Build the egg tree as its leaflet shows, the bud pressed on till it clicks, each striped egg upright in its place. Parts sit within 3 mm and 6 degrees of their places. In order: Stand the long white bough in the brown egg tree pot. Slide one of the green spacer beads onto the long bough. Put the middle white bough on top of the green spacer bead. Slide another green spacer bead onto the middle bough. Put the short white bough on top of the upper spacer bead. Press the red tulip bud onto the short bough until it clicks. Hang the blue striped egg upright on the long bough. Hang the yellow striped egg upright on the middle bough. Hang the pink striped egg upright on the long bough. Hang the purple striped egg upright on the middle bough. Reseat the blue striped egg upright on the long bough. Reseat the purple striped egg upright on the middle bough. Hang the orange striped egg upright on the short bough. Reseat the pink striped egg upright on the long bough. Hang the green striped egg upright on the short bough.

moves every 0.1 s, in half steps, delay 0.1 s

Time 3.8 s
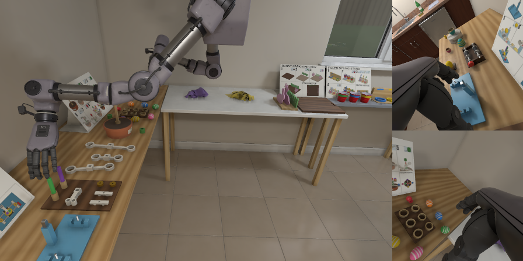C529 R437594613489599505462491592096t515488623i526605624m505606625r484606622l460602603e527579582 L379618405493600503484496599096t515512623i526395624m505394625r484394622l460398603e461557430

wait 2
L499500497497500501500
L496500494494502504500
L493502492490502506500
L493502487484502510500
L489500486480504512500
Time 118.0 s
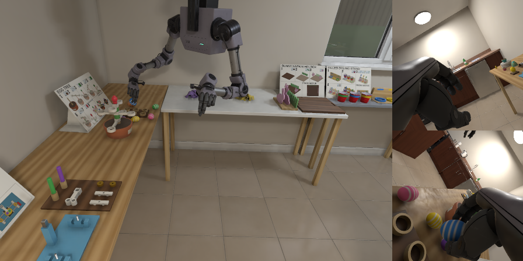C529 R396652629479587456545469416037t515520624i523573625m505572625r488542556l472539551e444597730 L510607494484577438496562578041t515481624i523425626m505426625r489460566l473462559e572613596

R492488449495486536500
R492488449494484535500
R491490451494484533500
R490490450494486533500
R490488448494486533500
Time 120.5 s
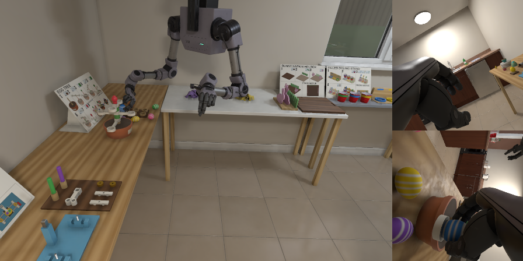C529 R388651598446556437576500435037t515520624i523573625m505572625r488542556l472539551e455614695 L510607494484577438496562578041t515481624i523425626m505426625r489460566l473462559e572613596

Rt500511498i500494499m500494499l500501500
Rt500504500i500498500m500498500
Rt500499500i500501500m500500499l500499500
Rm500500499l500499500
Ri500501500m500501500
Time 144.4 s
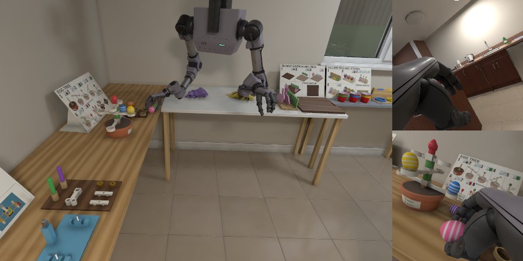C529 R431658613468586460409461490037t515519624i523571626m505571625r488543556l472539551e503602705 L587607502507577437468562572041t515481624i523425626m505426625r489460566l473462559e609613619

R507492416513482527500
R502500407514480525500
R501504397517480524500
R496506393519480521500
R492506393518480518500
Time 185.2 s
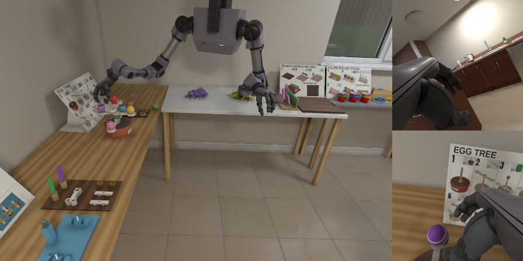C529 R365629576502588453405516525059t515510625i524584625m505584625r489540566l473538559e437603657 L587607502507577437468562572041t515481624i523425626m505426625r489460566l473462559e609613619

R508516569507530481500
R509522574506532479500
R509524576506532479500
R509524576508532479500
R507524575509534478500
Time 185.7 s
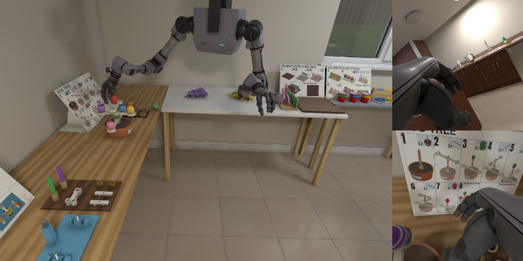C529 R368633597505590457420529553061t515509625i524585625m505584625r489540566l473538559e432599671 L587607502507577437468562572041t515481624i523425626m505426625r489460566l473462559e609613619

R508524573507534477500
R509524576506532479500
R509524576508532479500
R509524574508532479500
R508524573508532479500
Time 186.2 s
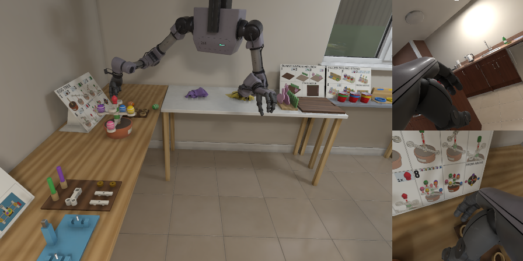C529 R370640617510591461447538576061t515509625i524585625m505584625r489540566l473538559e425590685 L587607502507577437468562572041t515481624i523425626m505426625r489460566l473462559e609613619

R507524575506532479500
R507524575506532479500
R507522575508532479500
R509524574508532479500
R509524574506532479500
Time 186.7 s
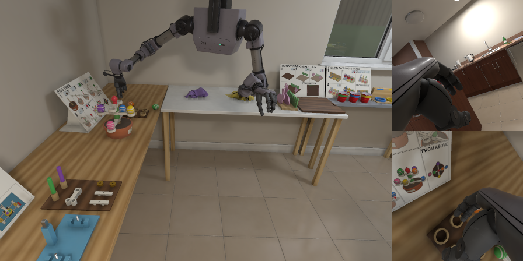C529 R372646637515591463479540589061t515509625i524585625m505584625r489540566l473538559e418574697 L587607502507577437468562572041t515481624i523425626m505426625r489460566l473462559e609613619

R509524576506532479500
R507522575506532479500
R507524575506532479500
R509524576506532479500
R509524574508532479500
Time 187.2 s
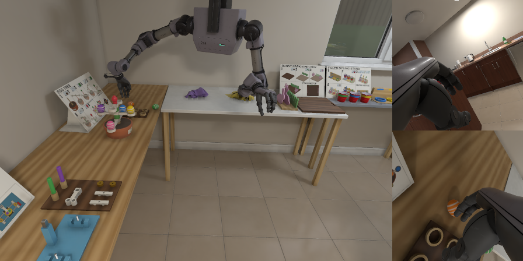C529 R375653657522590462514536592061t515509625i524585625m505584625r489540566l473538559e413561702 L587607502507577437468562572041t515481624i523425626m505426625r489460566l473462559e609613619

R509522572507530481500
R510522568507528481500
R507518557505524485500
R505516543504518488500
R503510524504510493500
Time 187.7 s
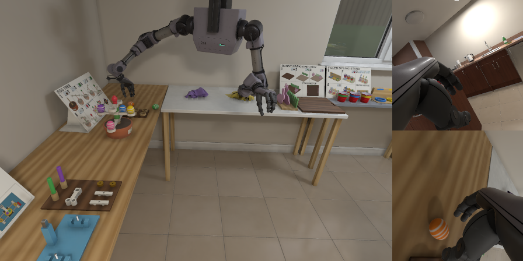C529 R377659674526588460543526586061t515509625i524585625m505584625r489540566l473538559e414562703 L587607502507577437468562572041t515481624i523425626m505426625r489460566l473462559e609613619

R502504510502504496500
hold
hold
hold
R499514497
R498528495
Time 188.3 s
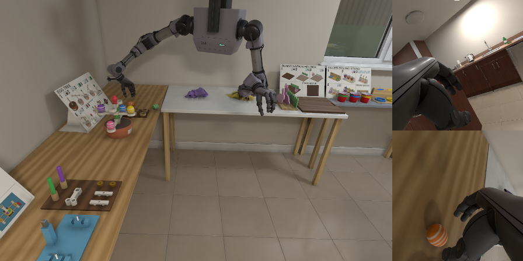C529 R377660676527588460546524585061t515509625i524585625m505584625r489540566l473538559e415564703 L587607502507577437468562572041t515481624i523425626m505426625r489460566l473462559e609613619

R502542487
R503550486
R506546483
R508538484
R505526489
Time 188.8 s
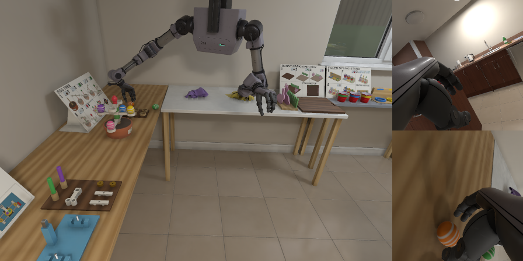C529 R378670674527588460546524585061t515509625i524585625m505584625r489540566l473538559e420579696 L587607502507577437468562572041t515481624i523425626m505426625r489460566l473462559e609613619

R504516496
R502508496
hold
R500500500
hold
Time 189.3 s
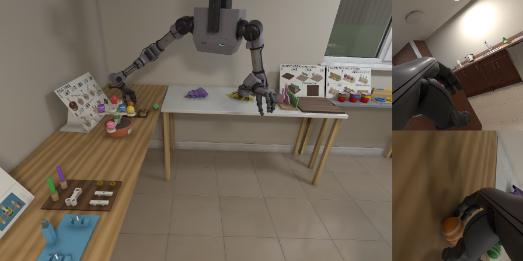C529 R379674672527588461546524585061t515509625i524585625m505584625r489540566l473538559e422583693 L587607502507577437468562572041t515481624i523425626m505426625r489460566l473462559e609613619

Rt500502500i500498500m500498500
Rt500505500i499495500m500495500
hold
Rt500504500i500495500m500495500
Rt500504500i500495500m500495500
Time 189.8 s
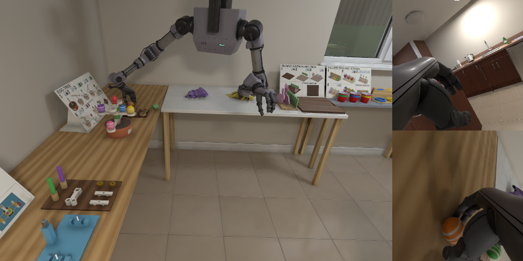C529 R379674672527588461546524585053t515513625i524580625m505580625r489540566l473538559e422583693 L587607502507577437468562572041t515481624i523425626m505426625r489460566l473462559e609613619

Rt500504500i500495500m500495500
Rt500504500i500496500m500495500
Rt500504500i500495500m500495500
Rt500504500i500496500m500495500
Rt500500499i500496500m500499500
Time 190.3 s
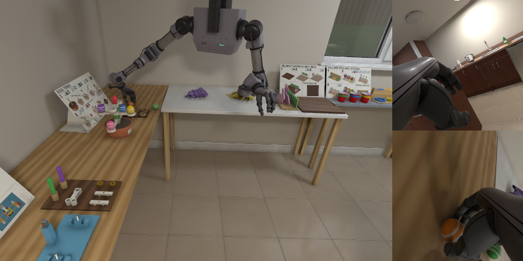C529 R379674672527588461546524585040t515518625i523574625m505573625r489540566l473538559e422583693 L587607502507577437468562572041t515481624i523425626m505426625r489460566l473462559e609613619

Rt500504499i500499500m500499499
Rt501510499i500498500m500497499r500500498l500500498
Rt501516498i500495499m500494498r500500497
Ri500494498m500493498l500500497
Rt501515497i499492498m500491498r500500497
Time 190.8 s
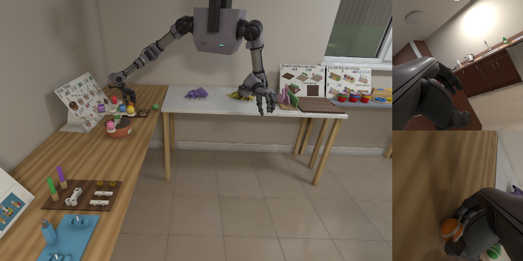C529 R379674672527588461546524585037t515520624i523573626m505572625r489540564l473538558e422583693 L587607502507577437468562572041t515481624i523425626m505426625r489460566l473462559e609613619

Rr500500497l500500498
Rm500492498l500500498
Rr500500497l500500498
hold
R500498500r500501497l500501498
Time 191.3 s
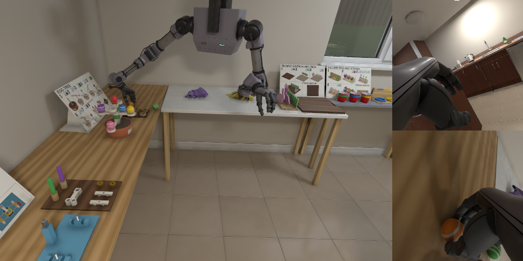C529 R379674672527588461546524585037t515520624i523572625m505571625r489540560l473538555e422583693 L587607502507577437468562572041t515481624i523425626m505426625r489460566l473462559e609613619

R500492500
R497484501
R493468501r500501499l500501498
R490452497499498502500
R479444487498494508500
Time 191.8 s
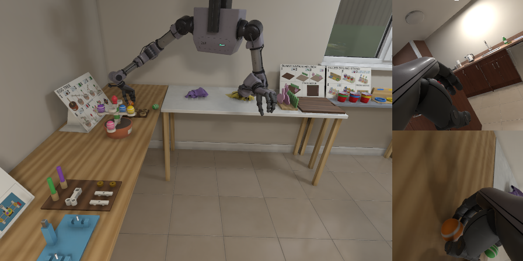C529 R379670672527588461546524585037t515520624i523572625m505571625r488541557l473539552e421579696 L587607502507577437468562572041t515481624i523425626m505426625r489460566l473462559e609613619

R465442476495490513500
R449446459495486520500
R437450448493482523500
R437456439493480528500
R440460438492480529500
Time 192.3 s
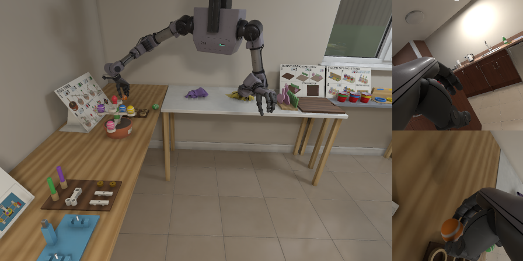C529 R368656664518590460533533589037t515520624i523572625m505571625r488542556l472539551e414567699 L587607502507577437468562572041t515481624i523425626m505426625r489460566l473462559e609613619

R445462441492480529500
R451462442492478529500
R458464441491478531500
R463466441491480531500
R471468443491480531500
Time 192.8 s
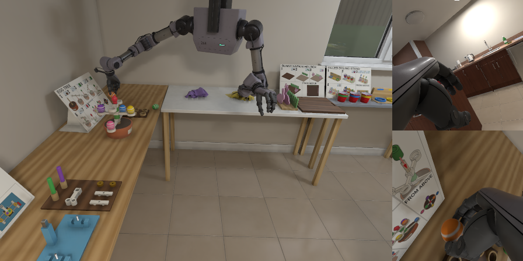C529 R353645647502589455504545589037t515520624i523572625m505571625r488542556l472539551e412565697 L587607502507577437468562572041t515481624i523425626m505426625r489460566l473462559e609613619

R477468444492478529500
R483470444492478529500
R490472445491480531500
R497474445491480531500
R502474447492478529500
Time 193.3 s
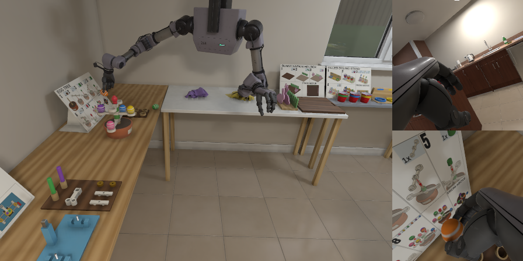C529 R347637632487584448473548584037t515520624i523572625m505571625r488542556l472539551e413566697 L587607502507577437468562572041t515481624i523425626m505426625r489460566l473462559e609613619

R508476448492478529500
R514476446491478531500
R522480448489480530500
R526480448490480529500
R533482452492478529500
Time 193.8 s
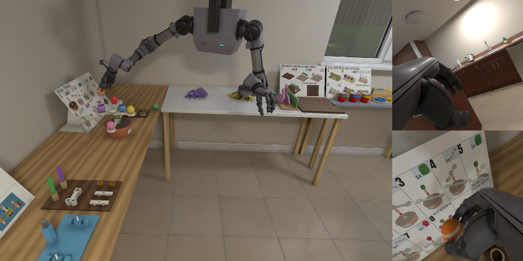C529 R349630617477575438445543572037t515520624i523572625m505571625r488542556l472539551e417572699 L587607502507577437468562572041t515481624i523425626m505426625r489460566l473462559e609613619

R539482450491478531500
R547484452491478531500
R551486452491478531500
R558488451491478531500
R565488452490478529500
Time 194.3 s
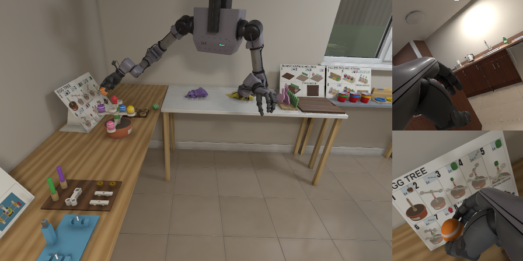C529 R360625604471563428422529556037t515520624i523572625m505571625r488542556l472539551e429586699 L587607502507577437468562572041t515481624i523425626m505426625r489460566l473462559e609613619

R573490454490478529500
R576490456491480531500
R577492458492480529500
R571494462492482525500
R556496473493484519500
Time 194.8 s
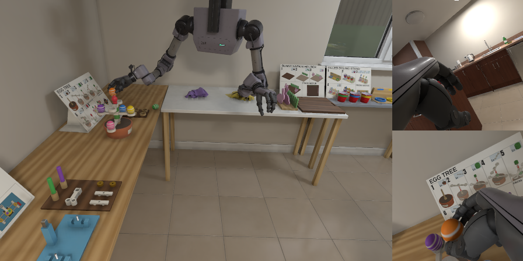C529 R379621592471549418408509538037t515520624i523572625m505571625r488542556l472539551e450603695 L587607502507577437468562572041t515481624i523425626m505426625r489460566l473462559e609613619

R543498481495488513500
R521498490
hold
hold
hold
